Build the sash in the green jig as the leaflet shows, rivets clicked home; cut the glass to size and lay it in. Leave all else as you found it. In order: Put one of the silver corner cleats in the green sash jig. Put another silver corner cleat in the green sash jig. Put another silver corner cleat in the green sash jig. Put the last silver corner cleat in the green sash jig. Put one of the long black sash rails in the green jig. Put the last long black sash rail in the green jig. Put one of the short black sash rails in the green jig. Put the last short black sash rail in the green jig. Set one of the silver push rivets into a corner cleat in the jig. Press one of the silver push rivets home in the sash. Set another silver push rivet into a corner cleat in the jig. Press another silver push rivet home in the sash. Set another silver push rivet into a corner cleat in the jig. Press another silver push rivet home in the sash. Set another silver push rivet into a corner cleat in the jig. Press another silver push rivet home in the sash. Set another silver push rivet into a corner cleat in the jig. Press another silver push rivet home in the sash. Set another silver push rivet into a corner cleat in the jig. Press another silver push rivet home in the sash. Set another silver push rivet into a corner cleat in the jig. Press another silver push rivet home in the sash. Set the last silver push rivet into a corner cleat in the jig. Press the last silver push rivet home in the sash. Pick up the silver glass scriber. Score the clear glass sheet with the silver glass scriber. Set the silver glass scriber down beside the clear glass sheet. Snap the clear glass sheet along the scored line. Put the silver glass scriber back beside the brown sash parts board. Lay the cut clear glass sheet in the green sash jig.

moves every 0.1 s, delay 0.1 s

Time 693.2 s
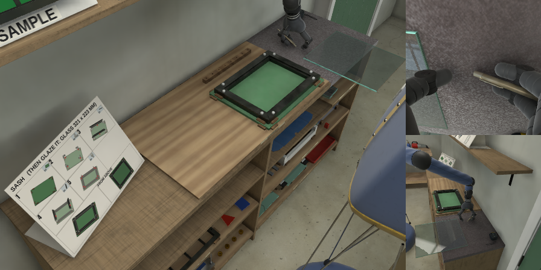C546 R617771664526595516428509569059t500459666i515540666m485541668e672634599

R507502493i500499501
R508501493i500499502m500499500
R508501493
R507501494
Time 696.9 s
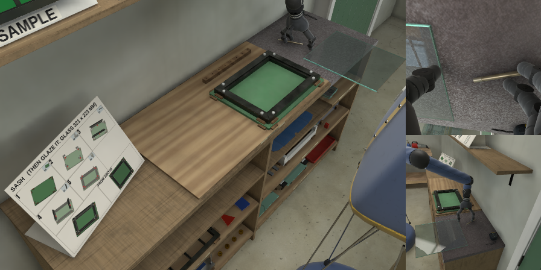C546 R620768663529594518428509569110t500439677i515583674m485560678e674632599

R498505500i500504500
R499504500i500496503
R499504500i500491504
R499505501i500486504
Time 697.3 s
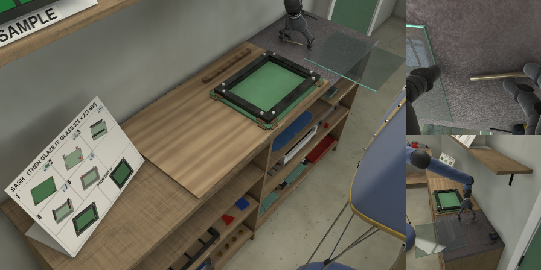C546 R619768664529594519429509569110t500439677i515583675m485560678e672632599

R500506501i500483504
R501506500i500481504
Ri500479504
Ri500477504
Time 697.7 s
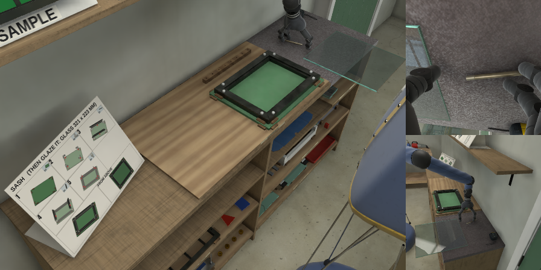C546 R617768665529594519429508570107t500439677i515577676m485560678e671632599

R504506497i500474503
Ri500471503
Ri500469502
Ri500469502
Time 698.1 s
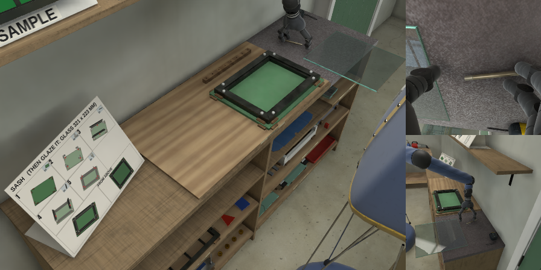C546 R617768665529594519429507570103t500439677i515568677m485560678e671632599

Ri500472501
Ri500476501
R506505497i500485501m500497500
R506497497497500495500t500509500i500489500m500489500
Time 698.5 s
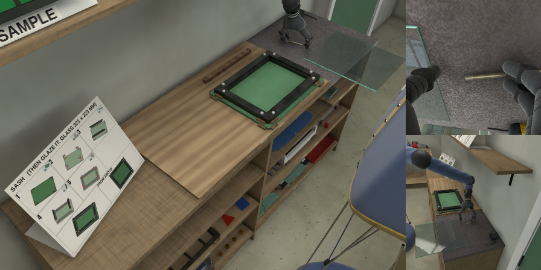C546 R617768665529594519429509569094t500439677i515551678m485559678e671632599

R505489498497498495500t500511500i500487489m500489500
R500483500494490496500t500510499i500488482m500489497
R497483502491481498500t500508497i500491485m500488490
R496490504489472499500t500511489i500491492m500488485e495494501
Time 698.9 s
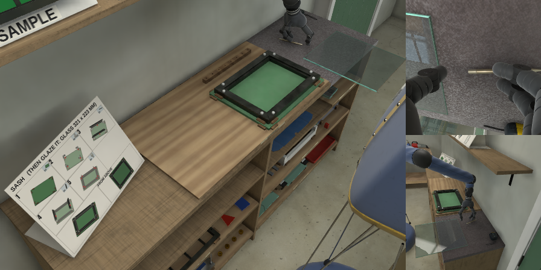C546 R618764665531594516422516561069t500449676i515535664m485547677e670631599

R496498506488466499500t500512485i500490498m500488486e493496501
R495501508489464500500t500512485i500489499m500490491e494499499
R496502507489464500500t500509492i500495500m500490496
R497502506489463501500t500506497i500495500m500491499e501507501
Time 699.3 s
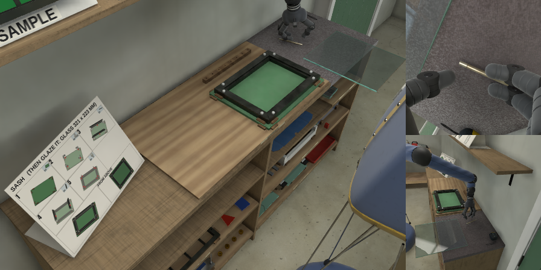C546 R615764669523596513403523504038t500466659i515523660m485530660e670627599

R496501507490463502500t500505499
R497501507492463503500t500504500i500498500m500495500
R495500507493463504500t500504500m500496500
R496501506493464504500t500507501e502511500
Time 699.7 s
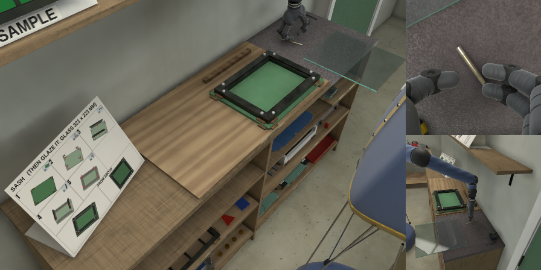C546 R613765672514599510413517454028t500471658i515521660m485523660e673628599

R496501506494465504500t500504499i500497499m500498499
R498502505496470504500t500503500i500499500m500499500
R497500504497475504500t500502499i500498499m500497499
R498499502498483503500t500506498i500496498m500494498e498509499
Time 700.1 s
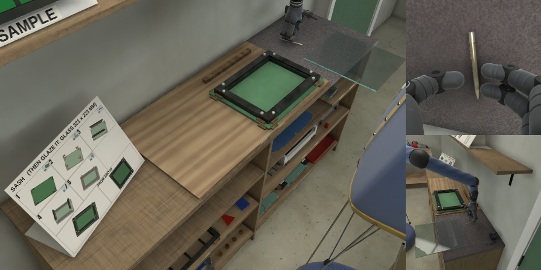C546 R611767676503600505449506414021t500477658i515519660m485520660e675630599

R500498501499490502500t500501500i500501500m500501500
Rt500500501m500502501
hold
R500498498
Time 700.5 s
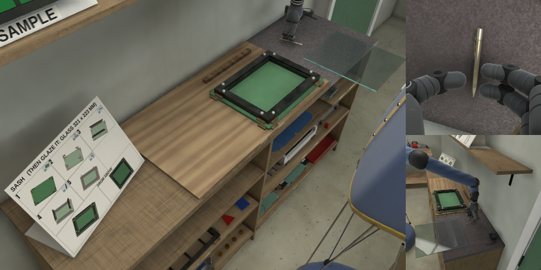C546 R611767676501600505456505410019t500478658i515520659m485520660e676631599

hold
R500500498
R496507499499501500500
R493513500497501501500
R493516500497501501500
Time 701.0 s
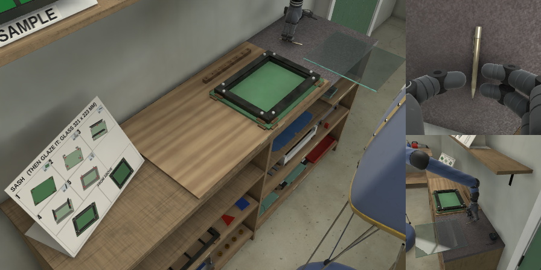C546 R609769676501600503456503410019t500478658i515520659m485520660e674632599

R497514499
R499510498
R501505498500500500500
R501502498
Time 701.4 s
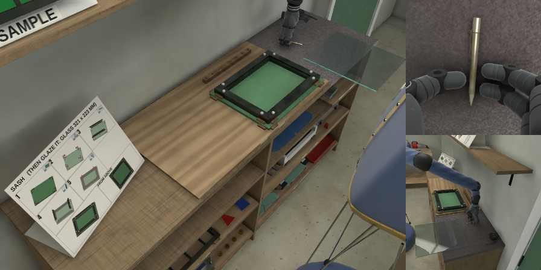C546 R608775677500600501455501411019t500478658i515520659m485520660e668637599

hold
Ri500501501
Rm500501501
Rt500504500i500497501m500497501
Rt500505501i500496501m500496501
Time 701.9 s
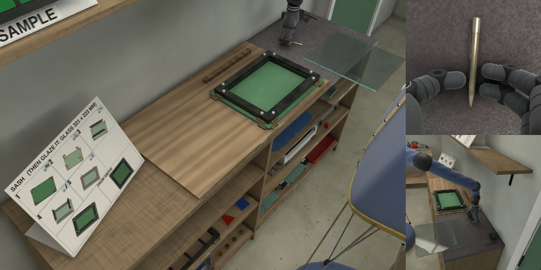C546 R608775677500600500455500411018t500479658i515520660m485520660e668637599

Rt500505500
Rt500504500i500495500m500495500
Rt500503500i500495500m500495500
Rt500503500m500495500
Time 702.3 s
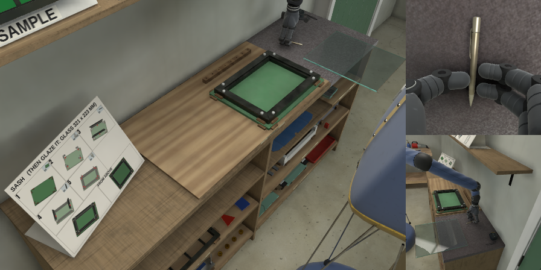C546 R608775677500600500455500411007t500485658i515514659m485514659e668637599

Rt500503500i500496500m500496500
Rt500500499i500499500m500500501
Rt500502498i500498499m500498499
Rt500505496i500496497m500496497
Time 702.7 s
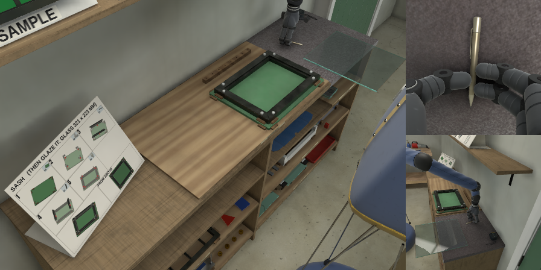C546 R608776677500600501455501411004t500485658i515512659m485512659e668637599

Rt500507496i500495497m500495497
R501495498i500495498m500495498
R501489498t500504499i500497500m500498500
R501484498t500503499i500498500
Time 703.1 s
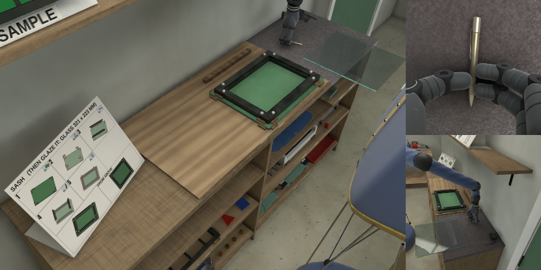C546 R608774677500600501455501411002t500487657i515511659m485511659e669636599

R501480498t500504498i500497499m500497499
R500472499t500505498i500496498m500496498
R500467498i500495498m500495498
R500468498t500506497
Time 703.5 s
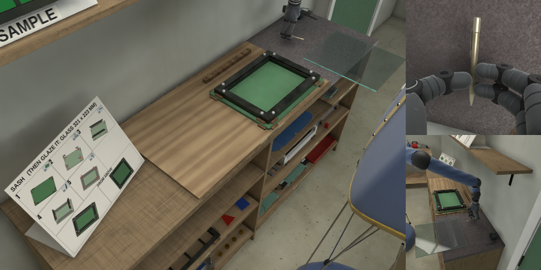C546 R608765677500600501455501411002t500487658i515511659m485511659e672633599

R501472499i500494498m500494498
R500480499t500507496i500494497m500494497
R500488499t500508496i500493497m500493497
R500494498
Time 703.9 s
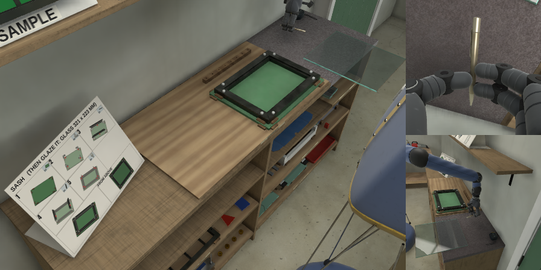C546 R608755677500600501455501411002t500487658i515511660m485511660e675628599

hold
R501498498
hold
R500497498500502500500
R498495496498509502500
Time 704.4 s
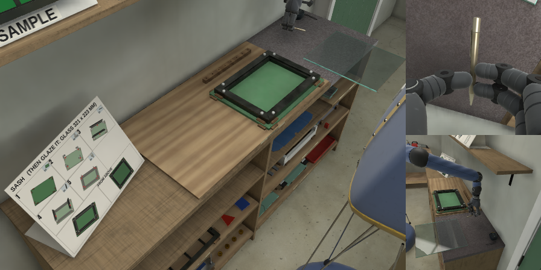C546 R608755677500600501455501411001t500487659i515511660m485511660e675628599

R495493493496518505500
R492491490493528508500
R490489488490534509500
R489489488487537509500e503509499
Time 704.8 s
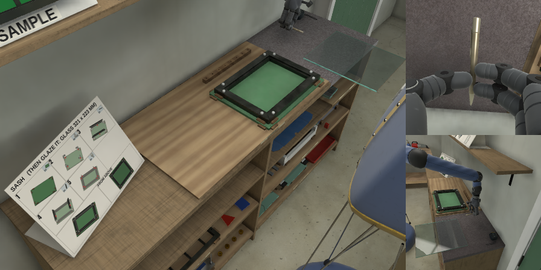C546 R606753675493600495433492426001t500487659i515511660m485511660e678630599

R488488488486537508500
R488488487484537507500
R488489487482537506500
R489489487480536505500
